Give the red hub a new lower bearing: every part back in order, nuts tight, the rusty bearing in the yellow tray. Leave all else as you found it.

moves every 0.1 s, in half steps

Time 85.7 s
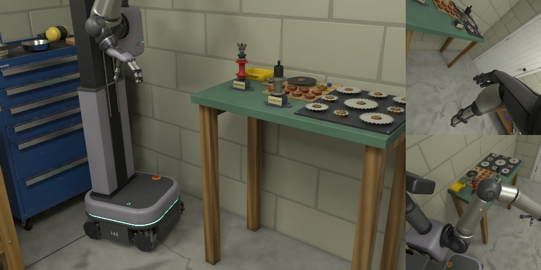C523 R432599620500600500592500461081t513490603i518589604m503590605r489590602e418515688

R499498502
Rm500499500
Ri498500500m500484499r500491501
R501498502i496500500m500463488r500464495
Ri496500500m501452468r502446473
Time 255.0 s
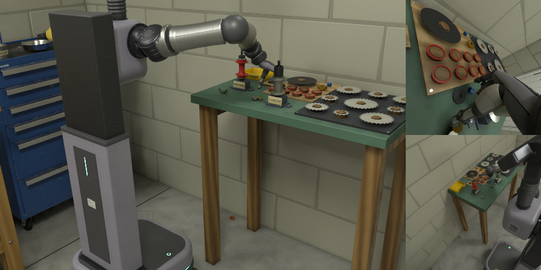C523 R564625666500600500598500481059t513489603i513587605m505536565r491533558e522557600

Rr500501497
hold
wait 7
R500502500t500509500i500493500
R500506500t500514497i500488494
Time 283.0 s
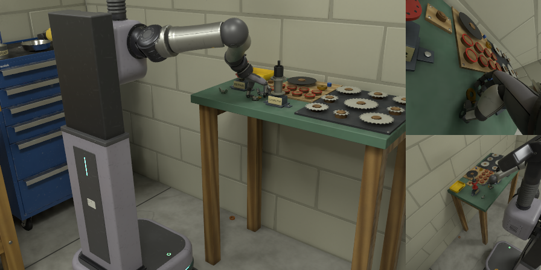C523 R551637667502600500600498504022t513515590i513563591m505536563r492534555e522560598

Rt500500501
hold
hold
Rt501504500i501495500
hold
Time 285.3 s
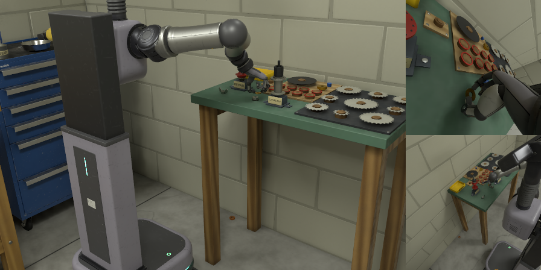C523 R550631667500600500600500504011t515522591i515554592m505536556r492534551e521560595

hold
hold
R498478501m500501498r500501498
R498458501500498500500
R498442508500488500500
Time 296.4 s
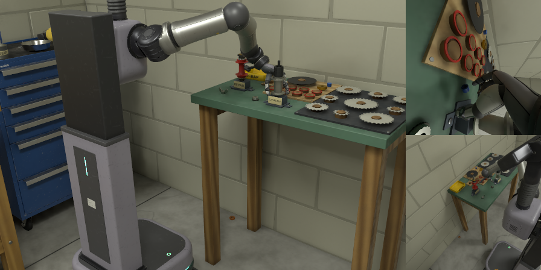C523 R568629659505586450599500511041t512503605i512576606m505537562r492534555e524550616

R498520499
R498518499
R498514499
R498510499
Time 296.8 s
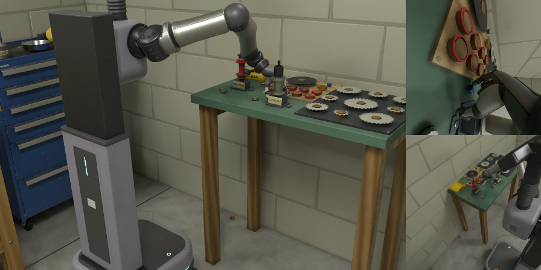C523 R568632659505586450599500511041t512503605i512576606m505537562r492534555e525551618

hold
hold
R498498501
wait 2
Rt500508500i500493500
Rt500511500i500489500
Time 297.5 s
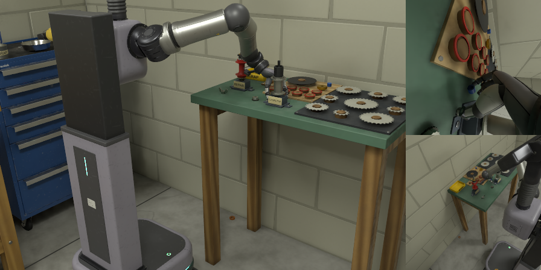C523 R568633659505586450599500511040t512504605i512575606m505537562r492534555e525551618

Rt500511500i500489500
Rt500509500i500489500
Rt500508500i500495500
Rt501500500
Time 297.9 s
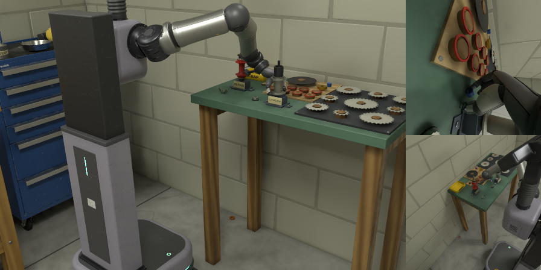C523 R568633659505586450599500511021t512516605i512561606m505537562r492534555e525551618

Rt501503499i501493499m500500499r500500499
Rt500502500i500497500m500500501r500500501
Rt500503499i500496499m500500501r500499500
Rt501508499i501494499m500500498r500500498
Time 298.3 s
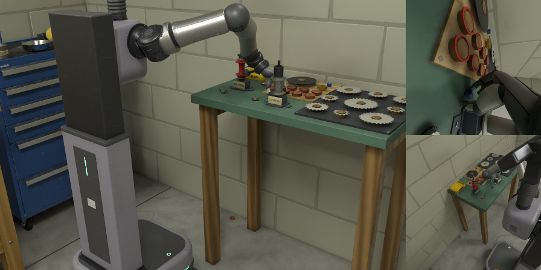C523 R568633659505586450599500511016t513519604i513557605m505537563r492534555e525551618

Rt500501500i500501500m499500500r500500501
Rm500500501r500500501
Rm500500501
hold
hold
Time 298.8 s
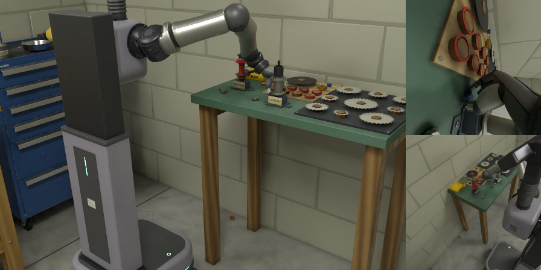C523 R568633659505586450599500511015t513520604i513558605m505537562r492533556e525551618

R498498501501492498500e500504487
R495498503501486498500e499506481
R495498503500486500500
hold
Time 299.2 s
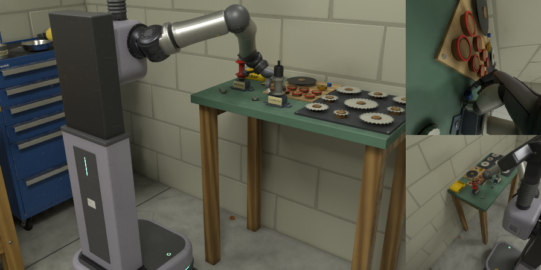C523 R568633659509586451598500518015t513520604i513558605m505537562r492533556e525552616

hold
hold
Rt500504500i500496500
Rt500505500i500495500
Rt500505500
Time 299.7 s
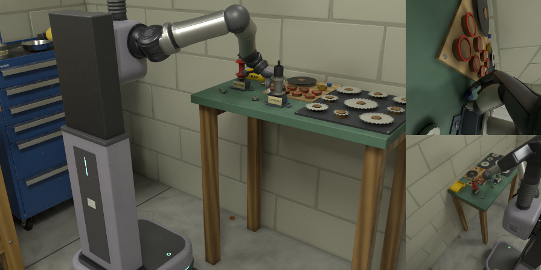C523 R568633660509586451598500518012t513522604i513556605m505537562r492533556e525552616

Rt500504500i500495500
Rt500504500i500495500
Rt500504500i500495500
Rt500501499i500497499
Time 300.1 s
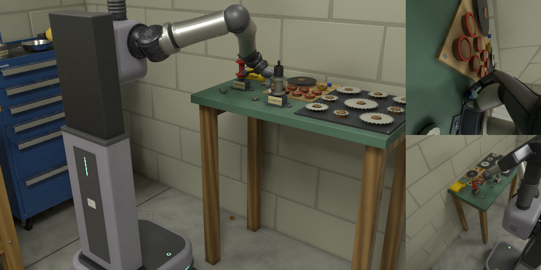C523 R568633660509586451598500518006t513526605i513552606m505537562r492533556e525552616

Rt500506498i501493497m500500499r500500498
Rt501511496i502489495m500500497
Rt501513496i502489496r500500497
Rm500500497
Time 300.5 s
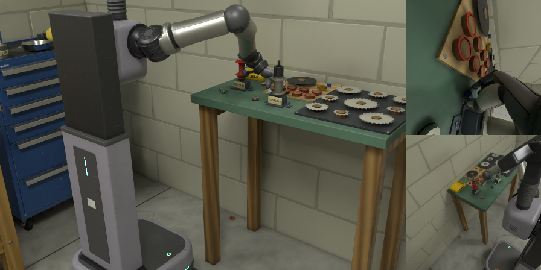C523 R568633660509586451598500518005t513526604i513550605m505537560r492534554e525552616

R498492499m500500497r500500498
R500482500r500500498
R498470499m500500497r500500498
R498460499
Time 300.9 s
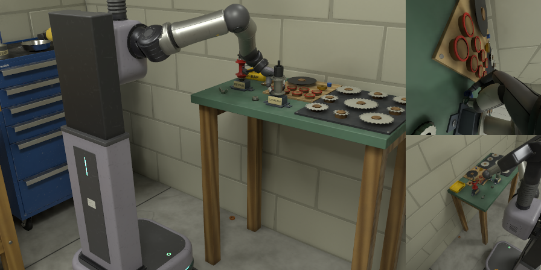C523 R568631659509586450598500518005t513527604i513551605m505537557r492534551e524551615

R498468501m500500498r500500498
Rm500500498r500500498
hold
hold
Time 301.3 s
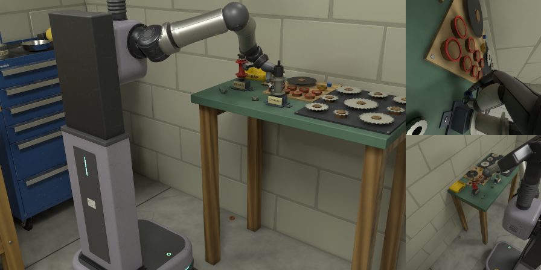C523 R568627660509586450598500518005t513527604i513551605m505537554r492534549e524549613

Rm500501498r500501499
hold
hold
R498498499
Rr500501499
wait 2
R491476508506500500500
R483456514512498501500
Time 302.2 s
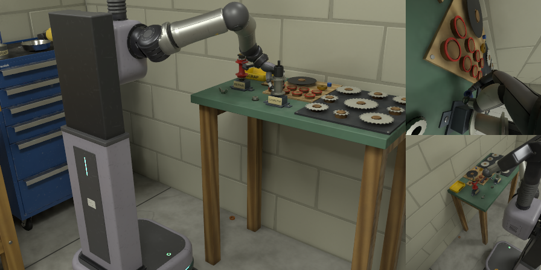C523 R568626660509587451598500518006t513527604i513551605m505538552r492535547e523549613

R478440518516498503500
R475436522518498503500
R472430525526500504500e488500455
R469426528536502506500
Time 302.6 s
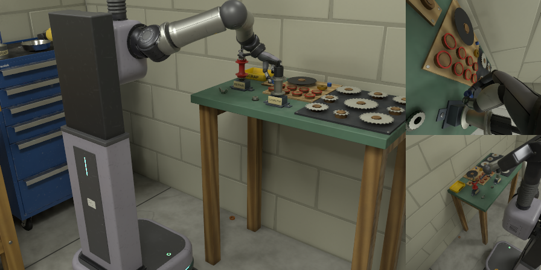C523 R564616664508592461598500519006t513527604i513551605m505538552r492535547e521547607

R468422530541504508500
R468420530543504509500
R468422532544502507500
R467424534544502507500
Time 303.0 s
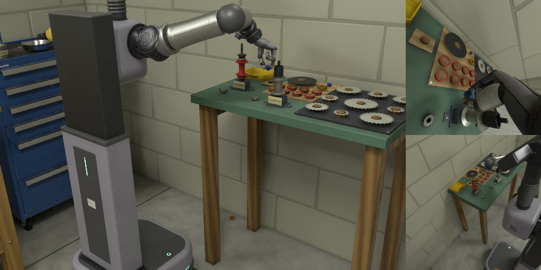C523 R560605669503598482598500517006t513527604i513551605m505538552r492535547e519549598

R466428536546502507500
R466434538545502509500e495528474
R469444535545502509500e497538474
R472454531543502509500e497540474
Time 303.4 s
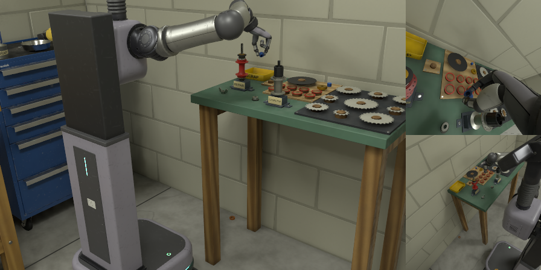C523 R553592676498599511599500516006t513527604i513551605m505538552r492535547e518554592

R474460530544500507500
R474464532544500507500
R473466534546500507500
R473468534546500507500t502511497r500501499
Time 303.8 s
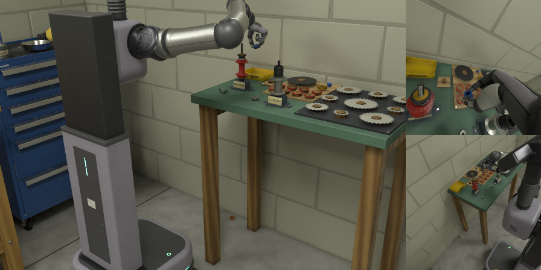C523 R549586682494593536599500516006t513527604i513551605m505538552r492535547e517560589

R473470534546500507500
R473470534546500507500
R473474534546500507500
R473480536546500507500
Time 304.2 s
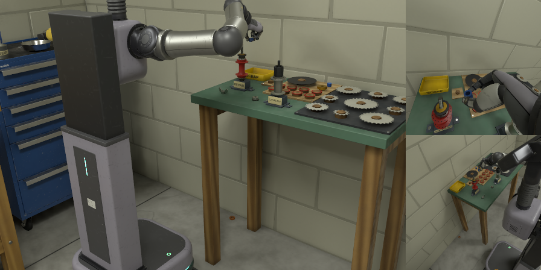C523 R545580689490580560599500516005t513527604i513551605m505538552r492536546e516565586

R471490541543500509500
R470498545542502512500
R470508545542502514500
R471518541537500515500
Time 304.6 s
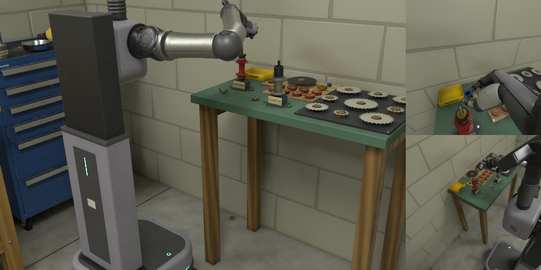C523 R540579696487561578599503515005t514527604i513551605m505538552r492536546e516567585

R479526529526500510500
R485532516
R491524508
hold
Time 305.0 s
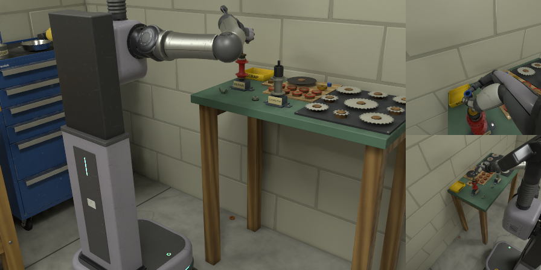C523 R537583700484551584599505515005t514527604i513551605m505538552r492536546e516568585

hold
hold
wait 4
R500502500499500496500
R500504500498500493500
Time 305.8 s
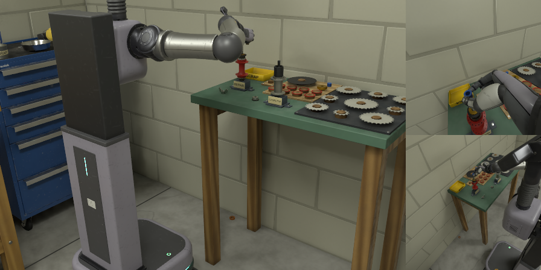C523 R537584700484552584599505515005t514527604i513551605m505538552r492536546e516569585

R500506500
R500506500
R500506500501500498500
R498506501
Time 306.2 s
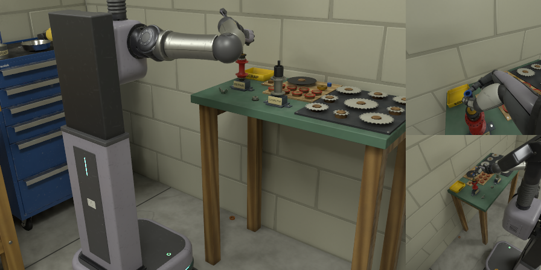C523 R538585700486553584599502515005t514527604i513551605m505538552r492536546e516569585

R498506501
R498506501
hold
hold
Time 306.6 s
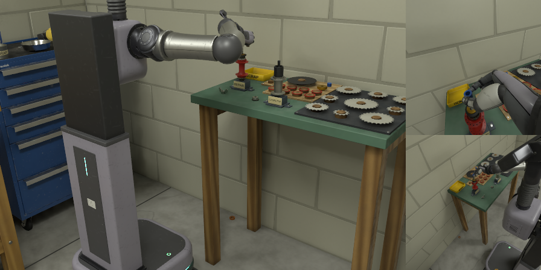C523 R538586700486552584599502515005t514527604i513551605m505538552r492536546e516569585

hold
R498500501
R498502501
R498506501
R498508501
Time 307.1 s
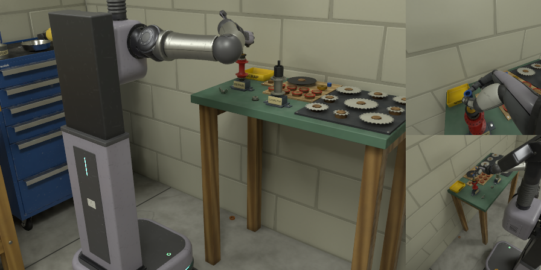C523 R537587700486552584599502515005t514527604i513551605m505538552r492536546e516570585

R499510502
R499510502
R499510502
R498510501
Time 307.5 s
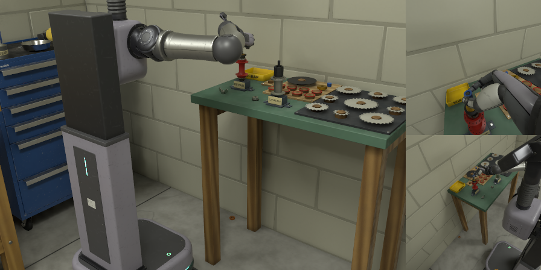C523 R538589700486552584599502515005t514527604i513551605m505538552r492536546e516570585

R498512501
R498514499
R498514499
R498514501
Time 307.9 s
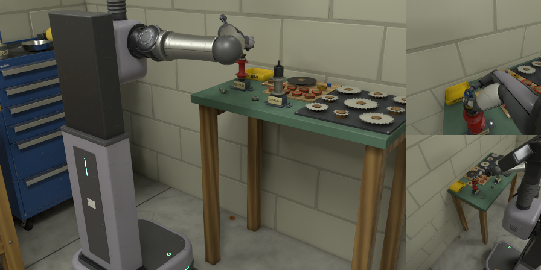C523 R538591700486552584599502515005t514527604i513551605m505538552r492536546e516570584

R498514501
R498514501t500512496
R498514501
R499514502
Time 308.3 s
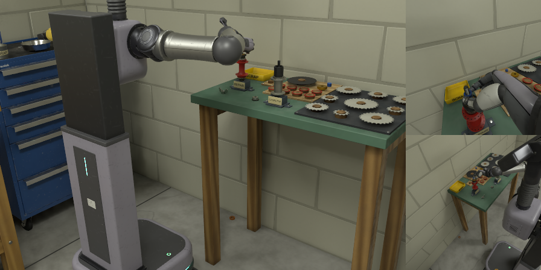C523 R537593700486552584599502515005t513527604i513551605m505538552r492536546e516570585

R499514502
R500512500
R498510499
hold
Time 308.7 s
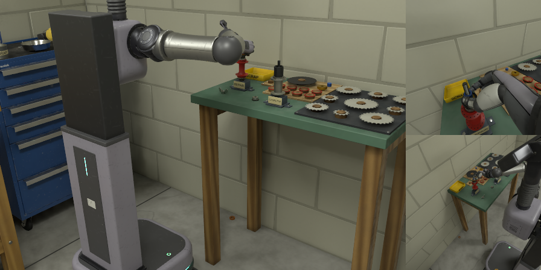C523 R538596700486552584599502515005t513527604i513551605m505538552r492536546e516571585

R498502501
hold
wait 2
Rt500507498i501493498
Rt500501500i500499500
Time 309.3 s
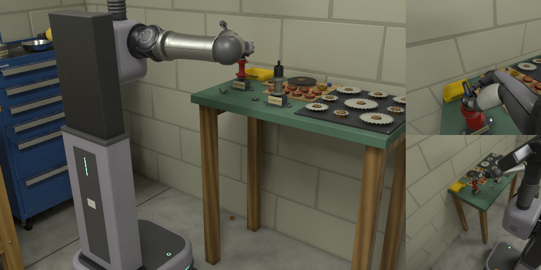C523 R537596700486552584599502515006t513527604i513551605m505538552r492536546e516571585

Rt500499500i500501500
R501496498t500497500i500502500
R502484486t500496500i500503500
R505472470t500494500i500507500m500500501r500499501
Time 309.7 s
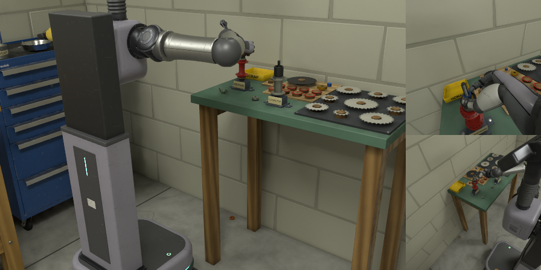C523 R538595699486552584599502515010t513524604i513554605m505538552r492536546e515572584

R504462459t500491500i500510500m500499505r500499504e470550466
R504462457
R503474470m500500505r500499504
R500486485500498500500m500500505r500499505
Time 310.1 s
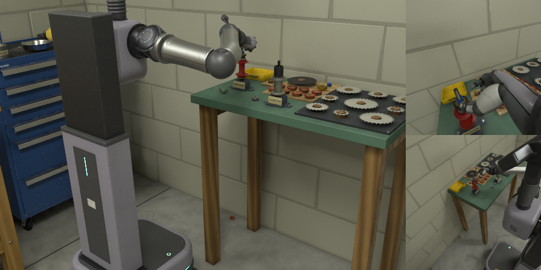C523 R539590692486552584599502515022t513516604i513563605m505537558r492535551e511579579

R499494496m500500505
Rr500499504
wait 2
Rt500499501i500502501m500500501
Rt500494501i500508501m499500510r500499504
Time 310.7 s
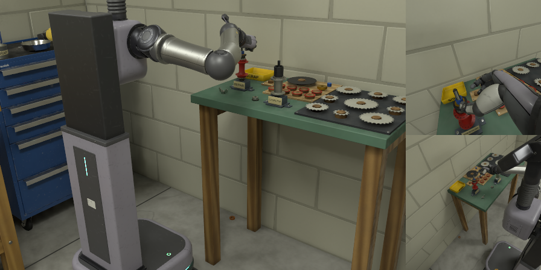C523 R539589692485552584599502516023t513515604i513564605m505537562r492534556e510580578

Rt500485501i502517500m498512529r499501521
Rt500479499i504521498m498531539r498523542
Rt500480498i503517498m499549532r498546543
Ri503510499m500538516r499555525
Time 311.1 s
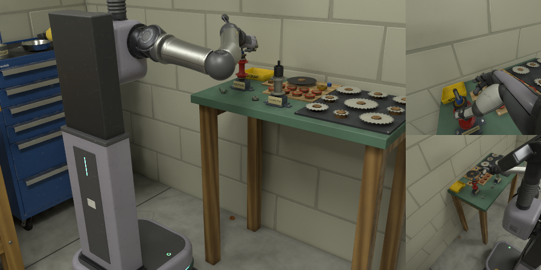C523 R539589692485552584599502516066t513496605i516585605m503563602r490550596e510580578

Rm500524502r500535506
Rm500511500r500518498
Rm500507500r500507499
Rt500504501i500499500m500498500r500500499
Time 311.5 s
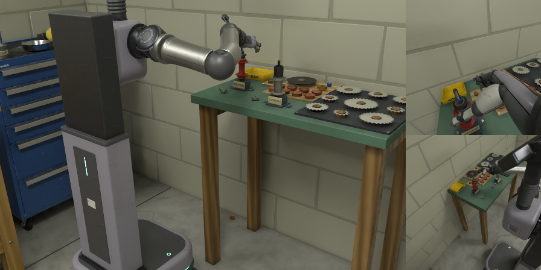C523 R539589692485552584599502516081t513489603i518587605m503589606r490588602e510580578

R501500498491496495500t500514501i500490500m500489499r500489500
R503500490478488491500t500516501i500489500m500489500
R504502487468480488500t500513500m500488500r500488500
R503502482463476485500t500509499i500491499m500489500r500489500
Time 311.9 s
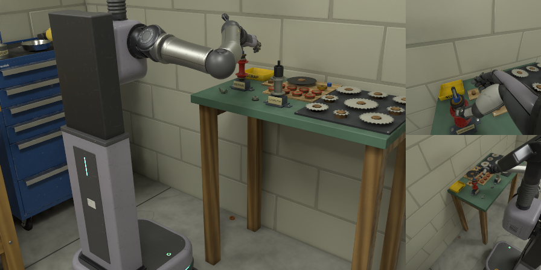C523 R539590690483561578598500521060t513505605i517576605m503577605r490577602e510579578

R503502482463476485500t500506500i500495500m500495500r500495500
R503502484463476485500i500494500m500495500r500495500
R503504484463476485500t500507500i500498500m500499500
R503504484461476484500t500501500r500499500
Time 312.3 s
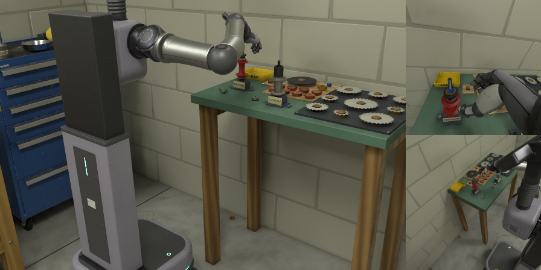C523 R540591687479577560594498535046t513511604i517569605m503570605r490570602e512576580

R503506484461476484500t500499500i500499500m500499500r500499500
R502506486461476484500
R503512482463476485500
R505518474466474482500
